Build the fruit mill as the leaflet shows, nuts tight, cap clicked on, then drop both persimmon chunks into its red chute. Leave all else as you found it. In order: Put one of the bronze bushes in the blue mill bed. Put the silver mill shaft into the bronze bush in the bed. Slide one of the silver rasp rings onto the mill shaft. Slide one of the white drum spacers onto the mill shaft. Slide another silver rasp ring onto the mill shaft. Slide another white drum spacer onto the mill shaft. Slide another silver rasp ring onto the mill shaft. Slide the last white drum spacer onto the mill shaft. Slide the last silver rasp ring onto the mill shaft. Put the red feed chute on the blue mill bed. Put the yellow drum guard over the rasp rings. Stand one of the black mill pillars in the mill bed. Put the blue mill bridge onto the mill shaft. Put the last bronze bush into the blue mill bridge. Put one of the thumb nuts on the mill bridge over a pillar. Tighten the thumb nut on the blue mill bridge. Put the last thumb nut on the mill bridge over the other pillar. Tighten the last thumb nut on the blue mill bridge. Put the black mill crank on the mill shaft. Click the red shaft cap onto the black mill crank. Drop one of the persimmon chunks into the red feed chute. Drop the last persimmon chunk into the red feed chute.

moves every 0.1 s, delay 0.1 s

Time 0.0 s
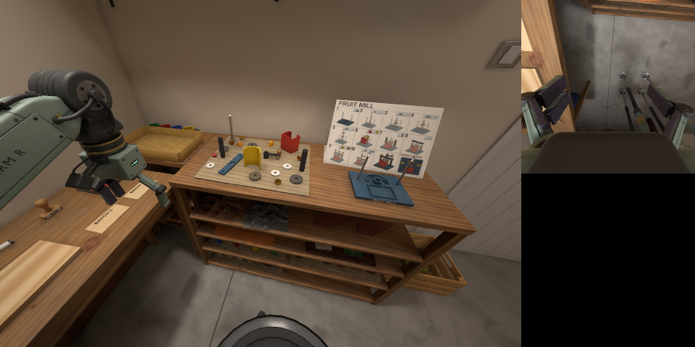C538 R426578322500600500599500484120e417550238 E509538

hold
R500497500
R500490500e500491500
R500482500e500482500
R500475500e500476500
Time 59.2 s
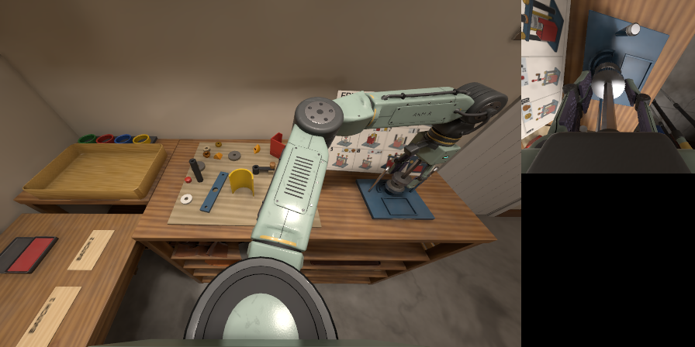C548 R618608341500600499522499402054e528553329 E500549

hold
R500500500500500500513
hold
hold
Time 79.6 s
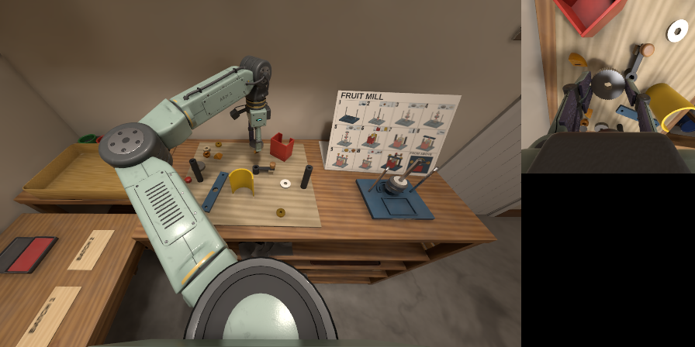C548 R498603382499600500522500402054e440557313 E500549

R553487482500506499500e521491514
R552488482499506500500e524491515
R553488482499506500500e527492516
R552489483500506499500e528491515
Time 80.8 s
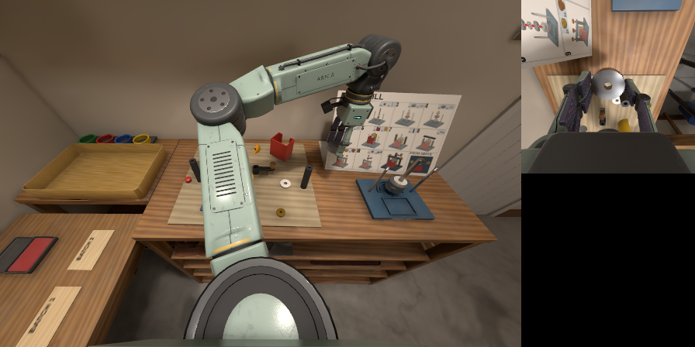C548 R564589359499600500496499400054e479546330 E500549

R553488482500506499500e546493503
R553488482500506500500e549495501
R553489482501506500500e549494498
R552489483501506499500e549495495
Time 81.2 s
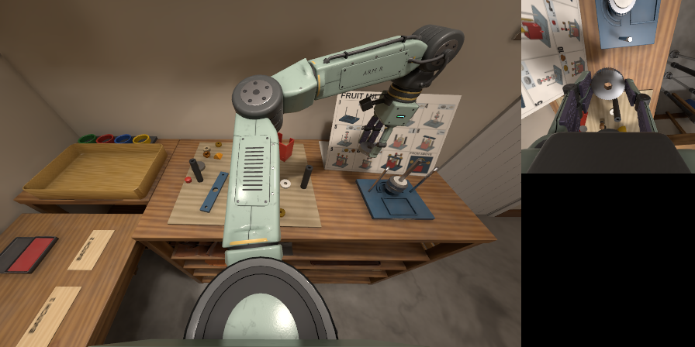C548 R586584352499600499488499401054e499543331 E500549

R554489482501506499500e550495491
R553490482500506499500e553498489
R549492484e549499487
R543496486e543500486
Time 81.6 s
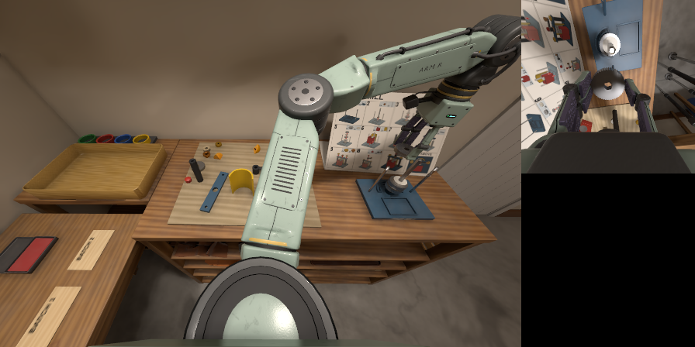C548 R608579344500600499480499402054e520542328 E500549

R527505491
R510511497
R500510501
R499504501500500500500
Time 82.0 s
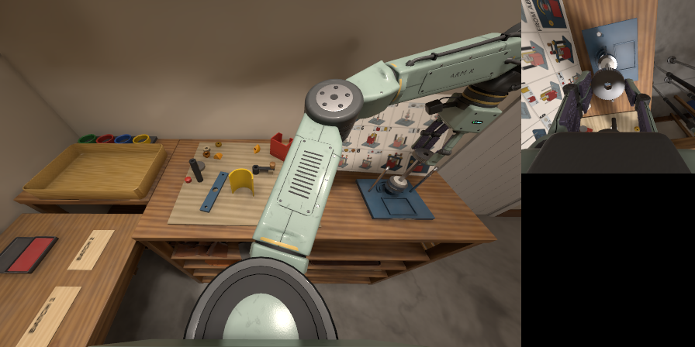C548 R618581341500600500479500402054e532543324 E500549

hold
hold
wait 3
R500501500
R500503500
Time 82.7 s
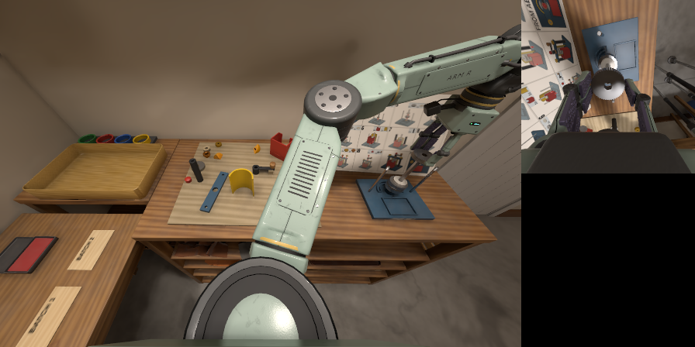C548 R617582341500600500479500402054e532543325 E500549

R500505500
R500506500
R500505500
R500505500
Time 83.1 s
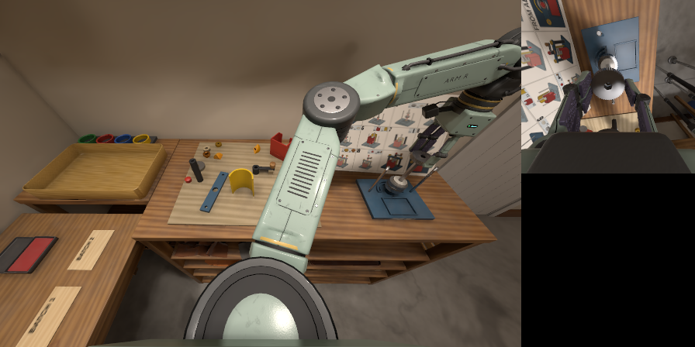C548 R618584341500600500479500402054e531544325 E500549

hold
R499502500
hold
R500500500500501500500
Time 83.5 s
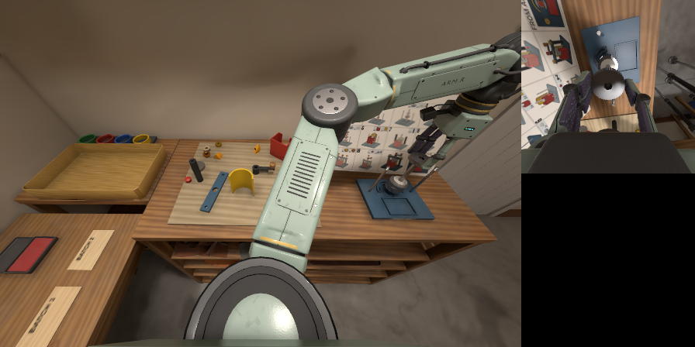C548 R617585341500600500479500402054e531545326 E500549

hold
hold
R500508500
R500518500
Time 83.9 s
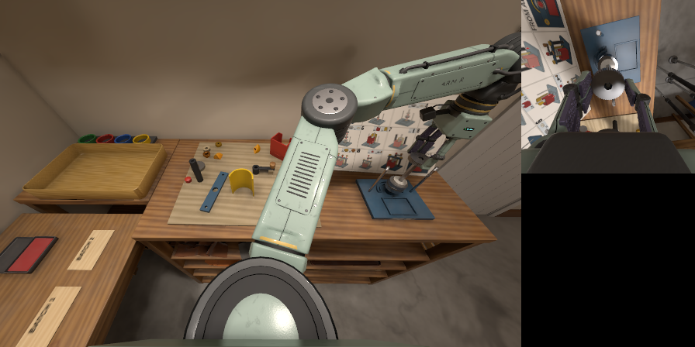C548 R617585341500600500479500402054e531545326 E500549

R500528500e494511506
R500532500e494511506
R499534500
R499533500
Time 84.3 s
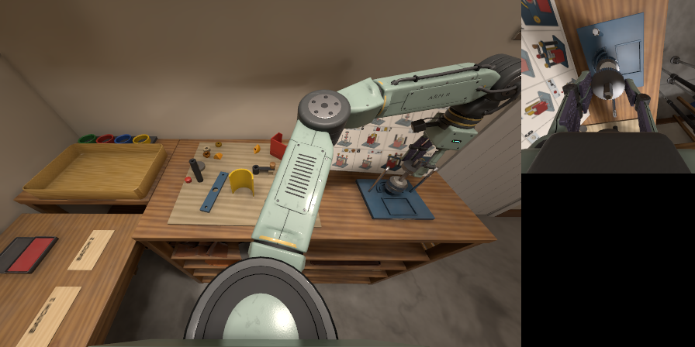C548 R618595341500600500478500402054e530549328 E500549

R500526500
R500519500
R500510500
hold
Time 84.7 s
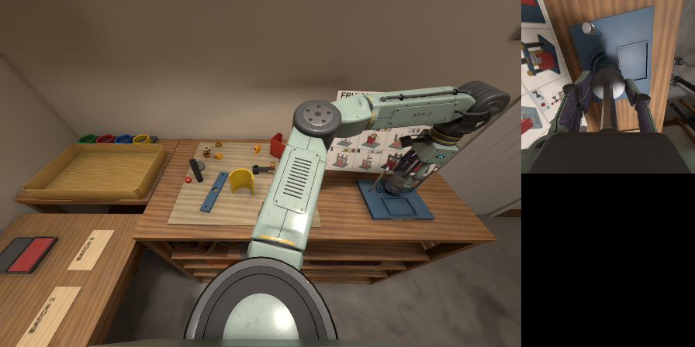C548 R617607341500600500479500402054e528555330 E500549

hold
hold
R500499500500500500513
hold
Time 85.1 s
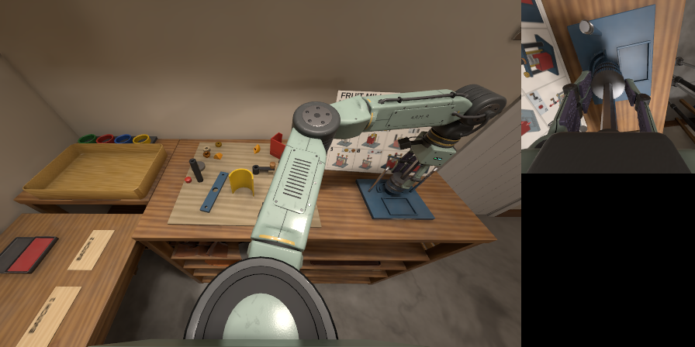C548 R617608341500600500479500402054e528556330 E500549

hold
R500500500
hold
hold
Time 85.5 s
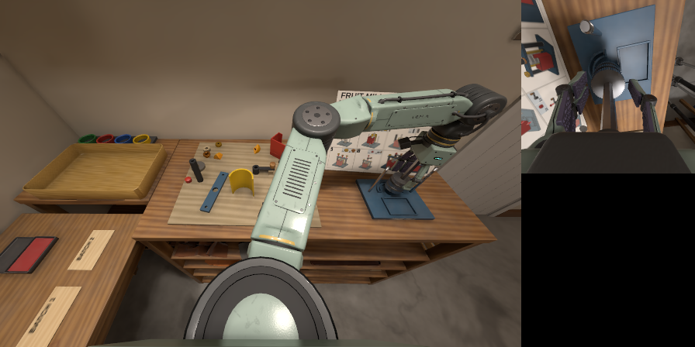C548 R617608341500600500479500402067e528556330 E500549

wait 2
R498490500
R495479501e496488498
R484470502e485481499
R470468503500499500500
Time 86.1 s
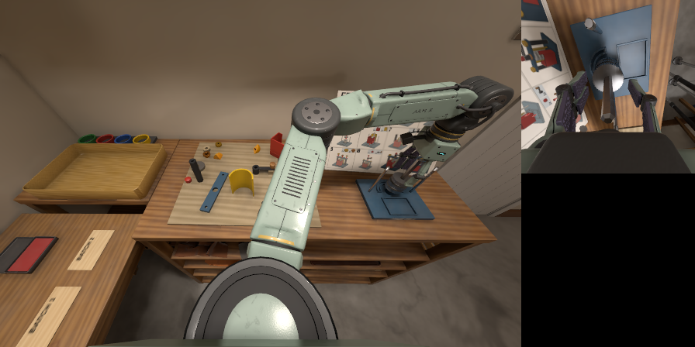C548 R616602342500600500478500402067e528553330 E500549

R456471505500493500500
R449480506500486500497e451486505
R445488506499483500500e446488503
R443493506499482501500e445491500
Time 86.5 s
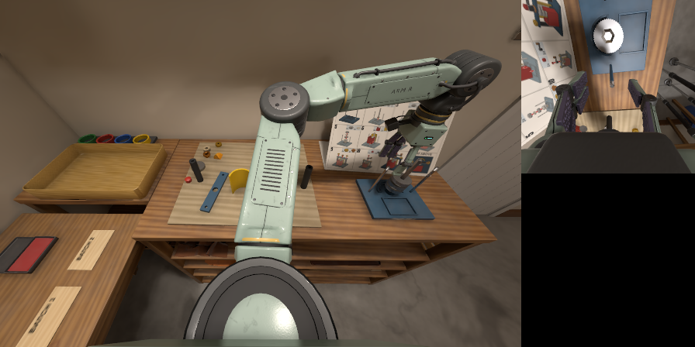C548 R598592344501600501491501400066e512546331 E500549

R442497506499481501500e445494497
R442499507499480501496e445495494
R442500506499481501500e446496491
R441501507499481501500e446497487
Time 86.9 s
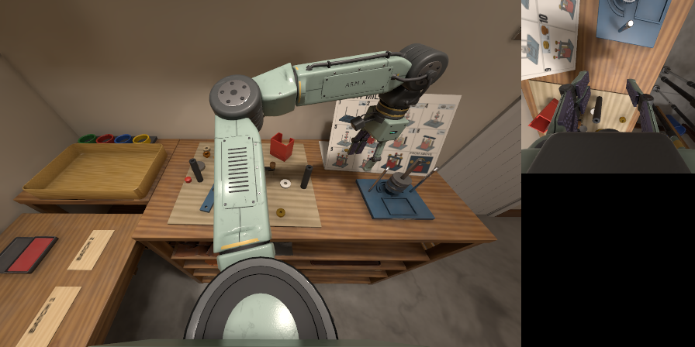C548 R574590346500600500518500402060e489543330 E500549

R442502506499481500500e448499484
R443502506499481500497e450500481
R442504506500481501500e451501479
R443508506500482501500e455503478
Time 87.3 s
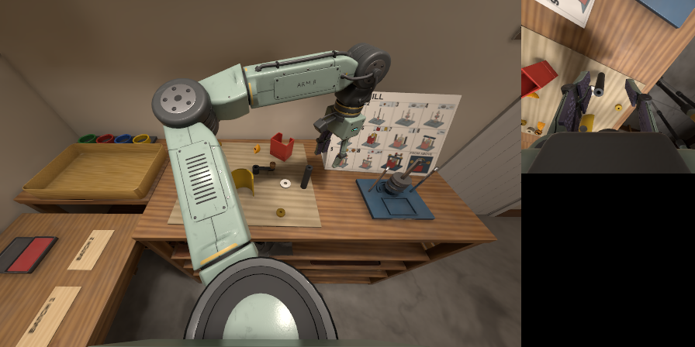C548 R550591349501600500544500410057e466542324 E500549

R444514506499484501500e456507477
R450522506499489500500e461512478
R461535505500494500500e471518485
R475545503e479523492
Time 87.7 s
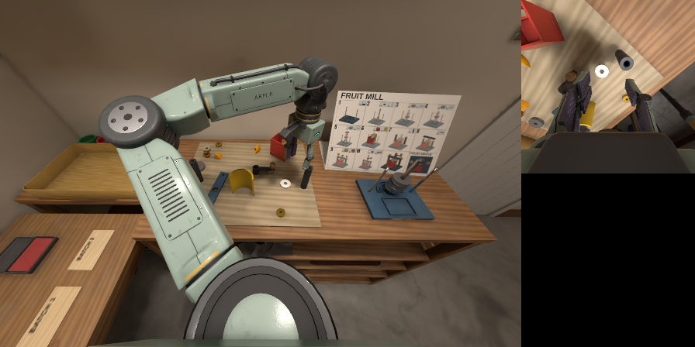C548 R528598351501600500561500421057e448545314 E500549

R488550501500500501500e489524500
R496546500e496521504
R500536500e499515504
R500522500
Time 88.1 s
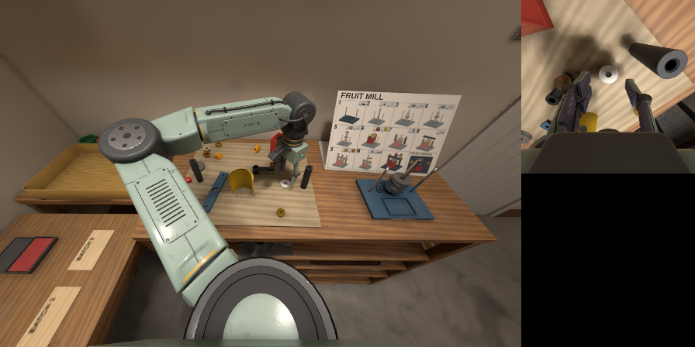C548 R523618352500600500561500421057e441555313 E500549

R500510499
hold
R500500500
hold
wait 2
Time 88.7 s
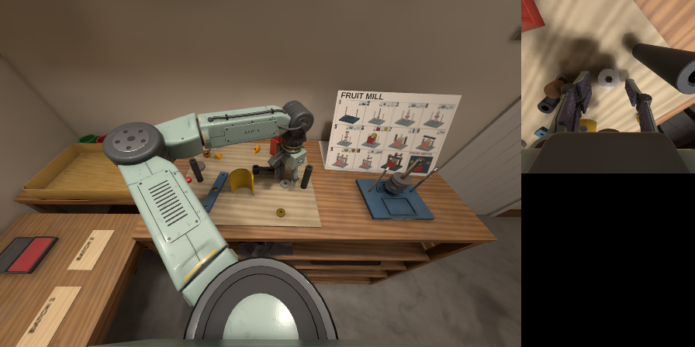C548 R523622352500600500561500421057e441557314 E500549

hold
R501505500
R501510500
R501512500
R501509501500500500473
R500506500
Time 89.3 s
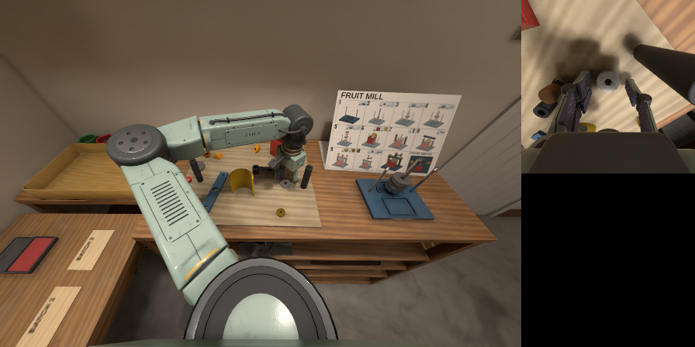C548 R523625352500600500561500421057e441559314 E500549

hold
hold
R500500500
hold
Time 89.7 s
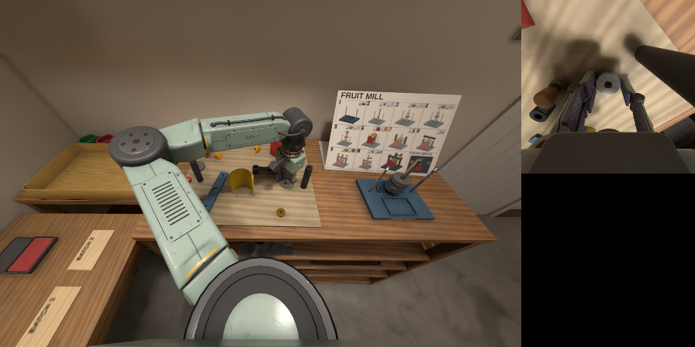C548 R523626352500600500561500421039e441560314 E500549

hold
hold
hold
R500489500
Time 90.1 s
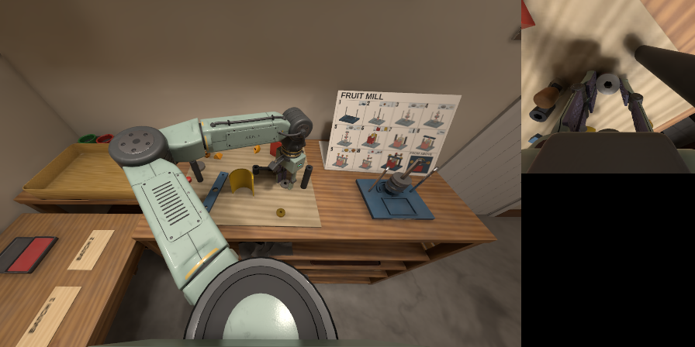C548 R523626352500600500561500421038e441560314 E500549

R501477500
R502462500e503480497
R504453500e506475497
R509446499e511472499
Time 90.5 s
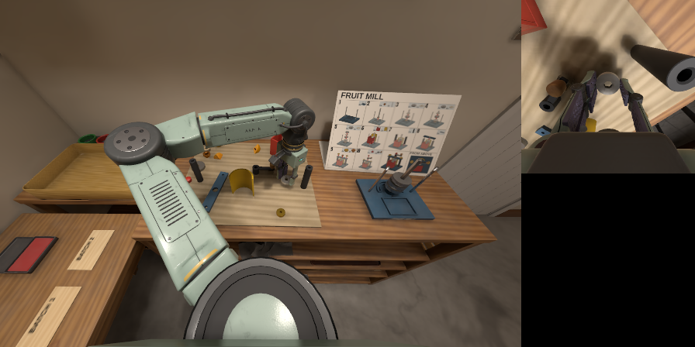C548 R524618352500600500561500421038e442556314 E500549

R515446498499501500500e516474503
R525449498499504500500e525475509
R535457497500507500500e531479513
R546470495500509500500e539484518
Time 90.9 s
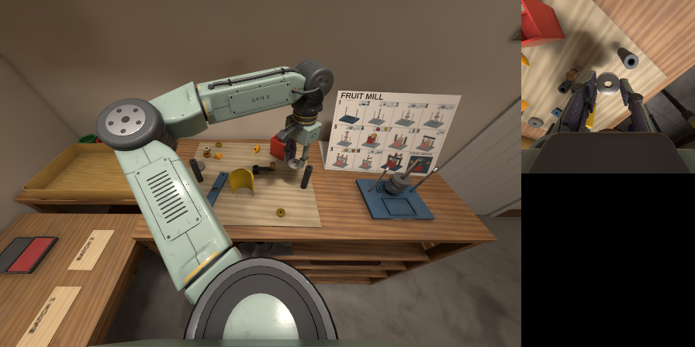C548 R530596351500600500559500420038e448545314 E500549

R553483494500510500500e544489521
R558489494500510500500e549492522
R558491494500510500500e550494519
R558492494500510499500e551496516
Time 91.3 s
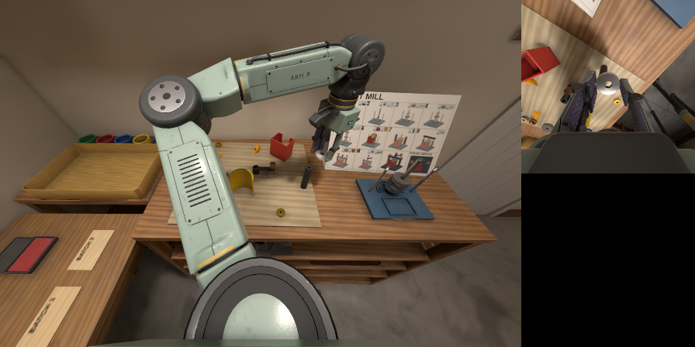C548 R551586349499600499548500412038e466540322 E500549

R558492494501510499500e551497513
R557493494501509499500e553496509
R557493493501509499500e554498506
R556492494501510499500e555500503
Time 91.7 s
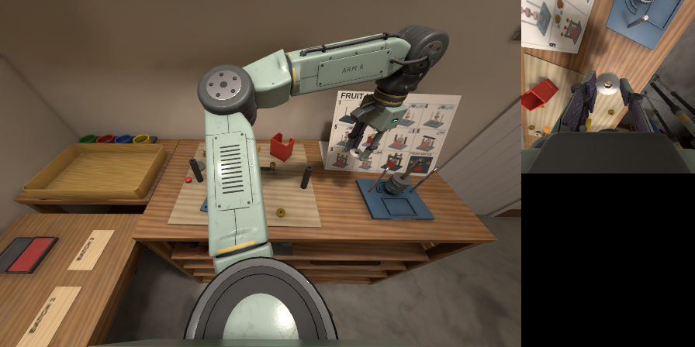C548 R575583346499600499535500406038e488538328 E500549

R558492494501510499500e557501500
R557493494500509499500e557502496
R558493494500509500500e559503491
R553496495501508500500e555504488
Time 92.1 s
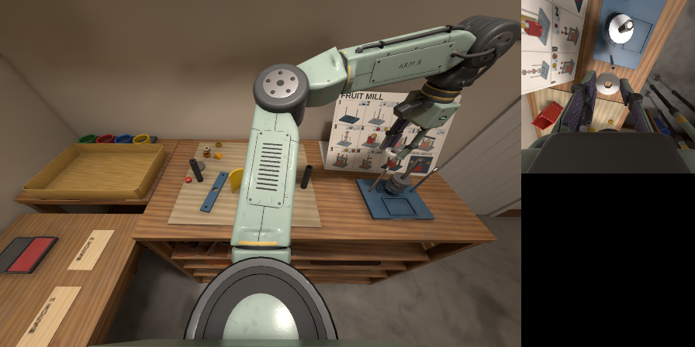C548 R599579343500600499522499402038e512538328 E500549

R547500496501506499500e548505487
R529508498
R511513500
R500511501
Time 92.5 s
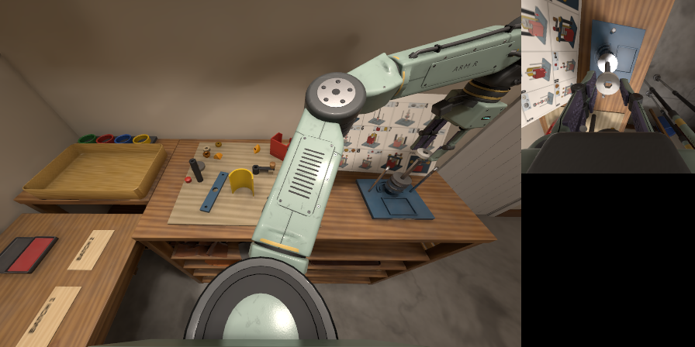C548 R617579341499600499513499401038e532540323 E500549

R499505501
hold
hold
hold
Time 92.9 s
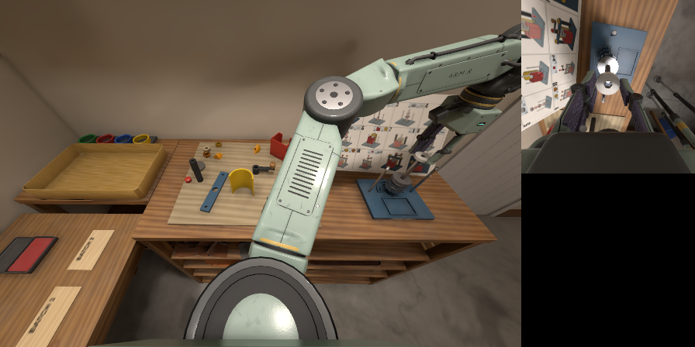C548 R617582341500600500513500401038e531541324 E500549

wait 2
R500501500
R500503500
R500505500
R500506500
R500505500
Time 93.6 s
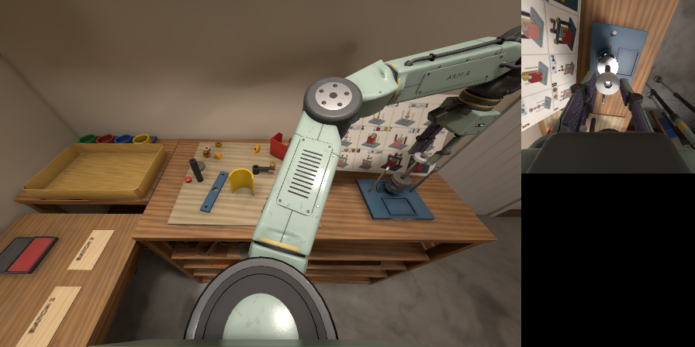C548 R617583341500600500513500401038e531542324 E500549

R500505500
R500504500
hold
hold
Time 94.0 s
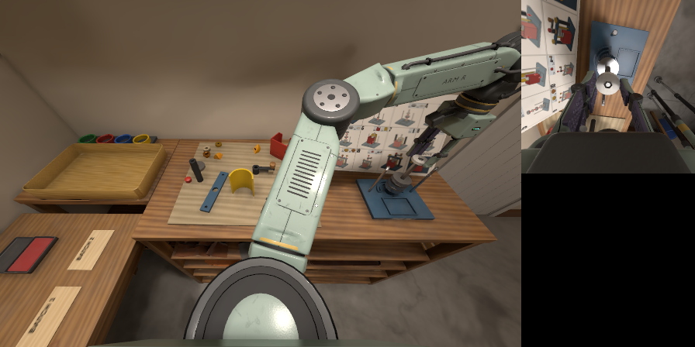C548 R617585341500600500514500401038e531543325 E500549

hold
R500507500
R500516500
R500524500e496508505
R500528500e496509505
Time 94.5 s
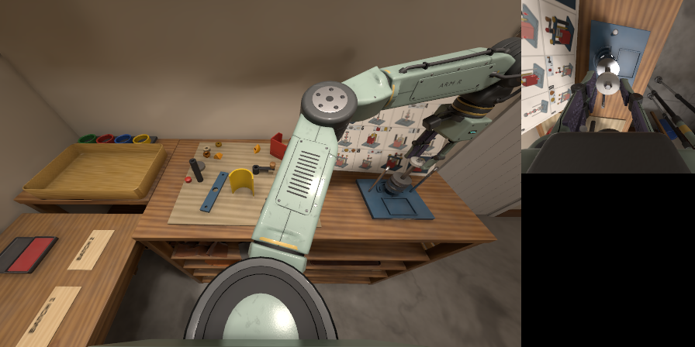C548 R617588341500600500513500401038e530545326 E500549

R499529500
R499530500
R500523500
R500516500
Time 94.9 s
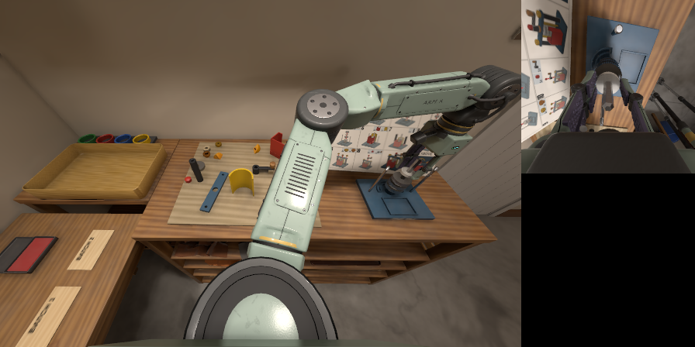C548 R617600341500600500514500401038e528549328 E500549

R500508500
hold
hold
hold
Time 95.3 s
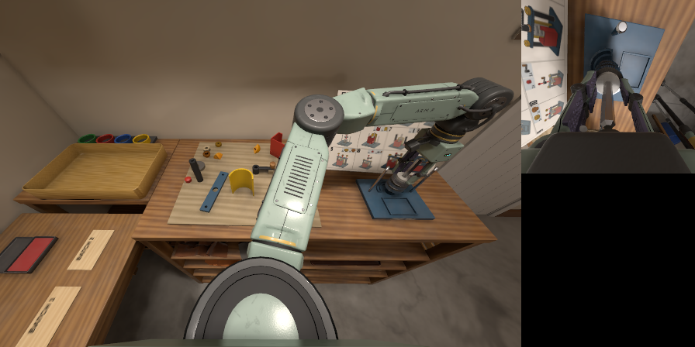C548 R617604341500600500513500401038e528552329 E500549

R500500500501500500513
hold
hold
hold
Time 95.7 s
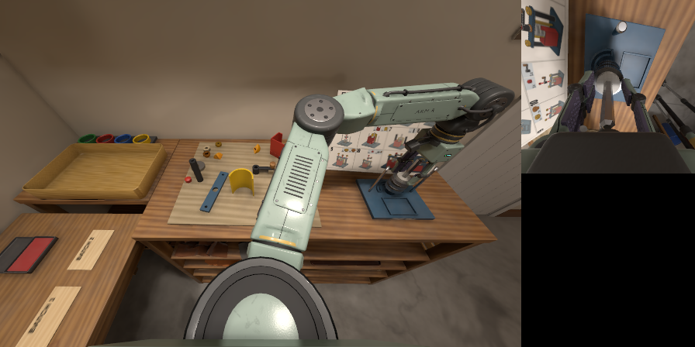C548 R617604341500600501514501401049e528551329 E500549

hold
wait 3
R499490500
R497479501e500488497
R489466502e493482497
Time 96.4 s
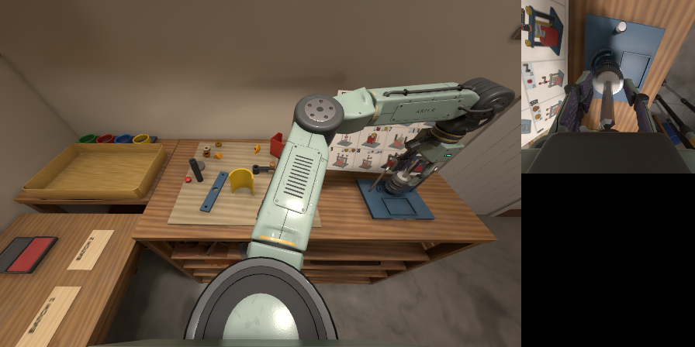C548 R617603341500600500513500401051e528551329 E500549

R479461504e483479498
R465466507499497500500e469482502
R454475509499495501503e458483503
R447487510500492501503
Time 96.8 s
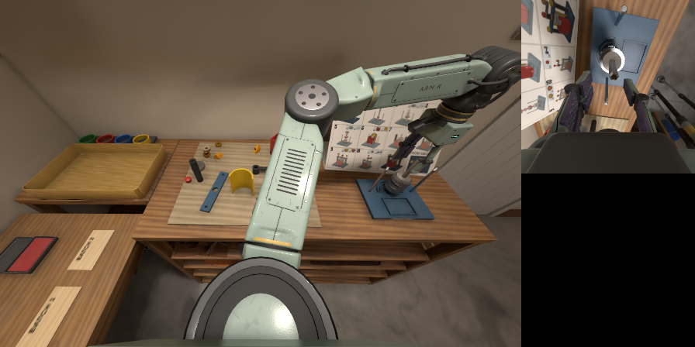C548 R609589343500600500515500401051e521543328 E500549

R445495509500491500500
R443502510499490500500e445498502
R444505510499490501500e447499498
R444508510499489501500e448500495
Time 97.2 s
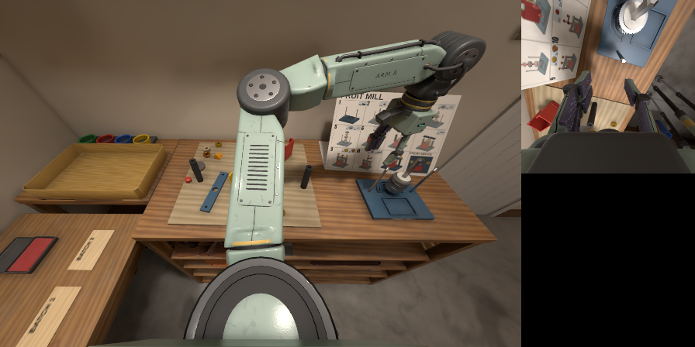C548 R587586347501600501527501404054e499540330 E500549

R444509510499489501503e448502493
R444509510499490500500e449503490
R445508510500490500500e452504488
R444509510500490501500e453505485
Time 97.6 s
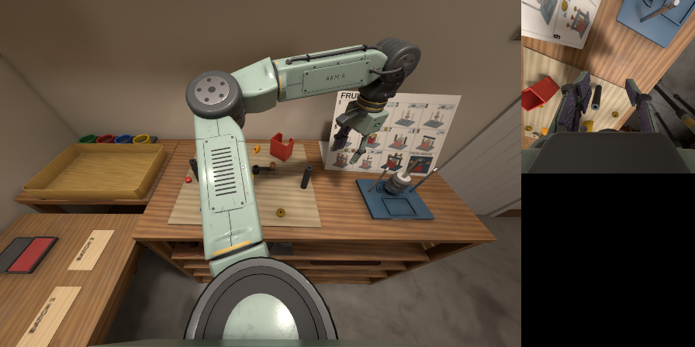C548 R563589351500600500541500409057e477541327 E500549

R445509510499490501503e456505483
R444509510499490501500e458506481
R445508510500490501500e460506479
R445508510500490501500e462507478
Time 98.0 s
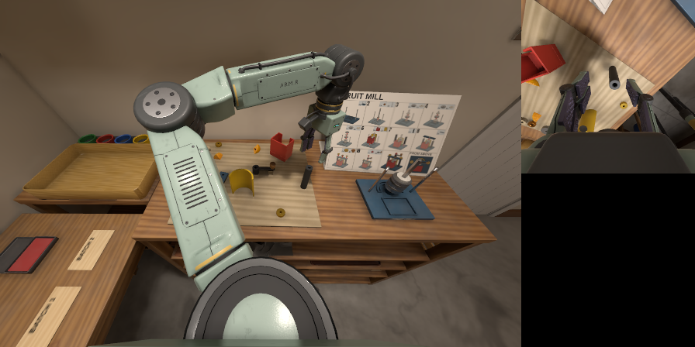C548 R540593355500600500554500416060e457543320 E500549

R444508510500490500503e463507476
R445509510499490500500e466507475
R444509510500489501500e469508475
R445508510500490501500e472508475
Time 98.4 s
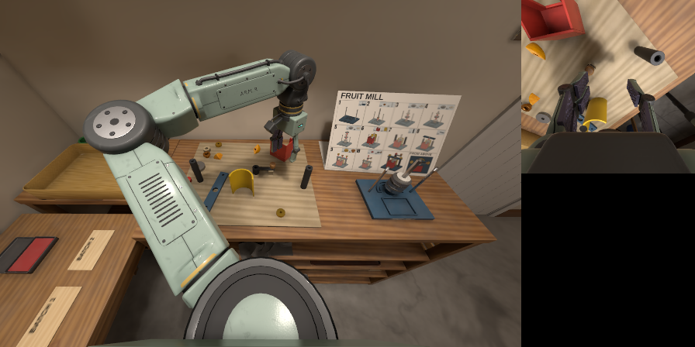C548 R517596360501600500566500424063e442546310 E500549

R445508509500490500503e475507475
R444508510500490500500e478506476
R445508510500490501500e481506478
R446509510500490501500e483507480
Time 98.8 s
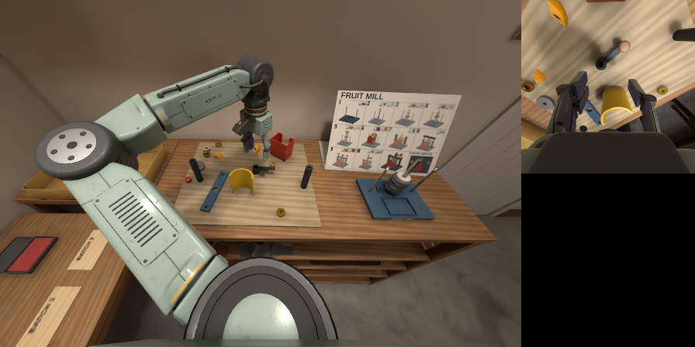C548 R494599364501600500576500435066e431549299 E500549

R445509510500490501503e485508481
R445508510500490500500e487507482
R444509510500490500500e489507485
R445510510500490501500e490507486
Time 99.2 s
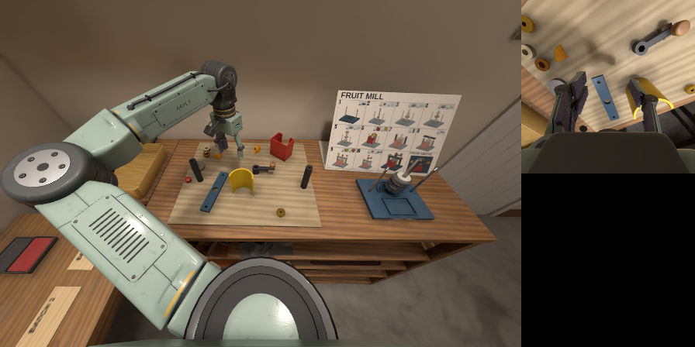C548 R471603368500600500585500447069e424552291 E500549

R446511509500490501500e492508489
R446513509500491501500e493509491
R449516509501493501503e494510494
R460523508e495514497
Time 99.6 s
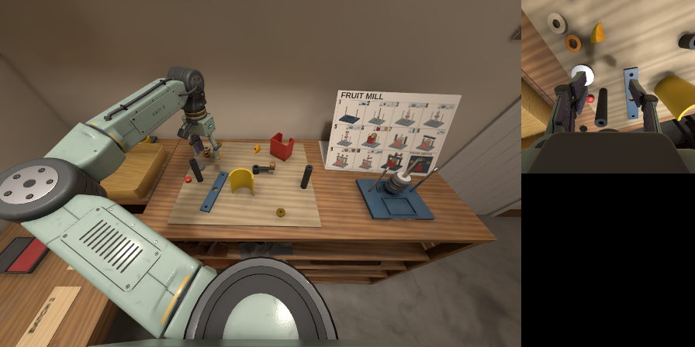C548 R448608372500600499591500459069e421556287 E500549

R472530505e496516499
R487527503e497513499
R496520501e498509500
R501510500500500500500
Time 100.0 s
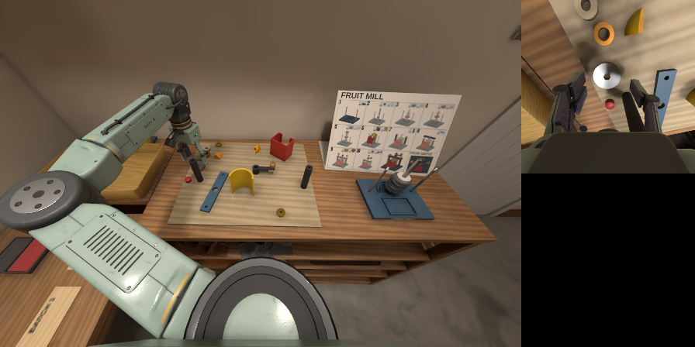C548 R435618374500600500593500462072e419562285 E500549

hold
hold
hold
hold
hold
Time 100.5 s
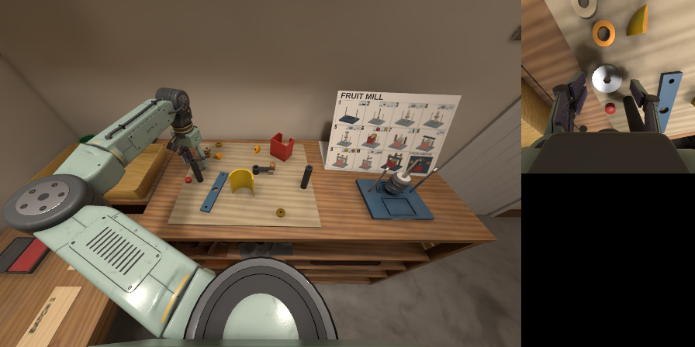C548 R435621374500600500593500462072e419564286 E500549

hold
R499506500
R499512501
R499514501
R499511501500500500473
R499507500
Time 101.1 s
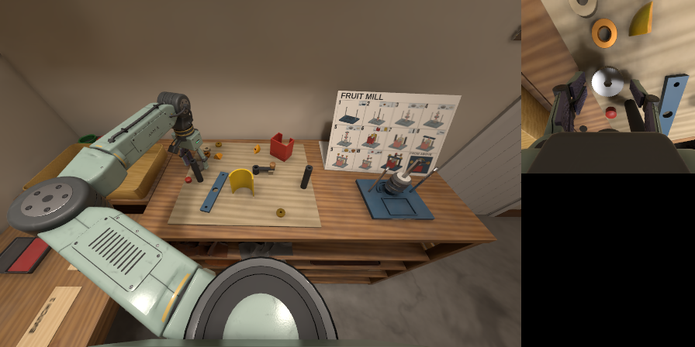C548 R435625375500600500593500462072e418566286 E500549

hold
hold
hold
R500500500
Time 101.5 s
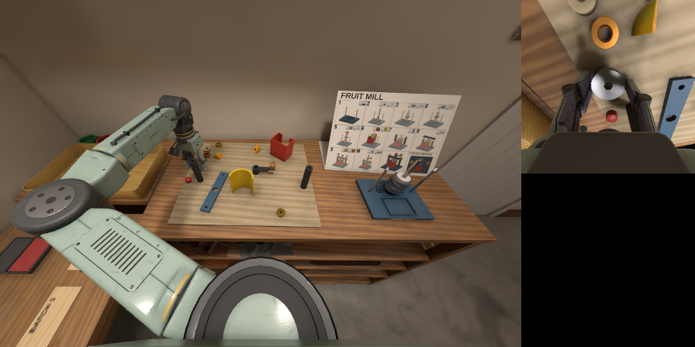C548 R435627375500600500593500462055e418567286 E500549

hold
hold
hold
R503491499
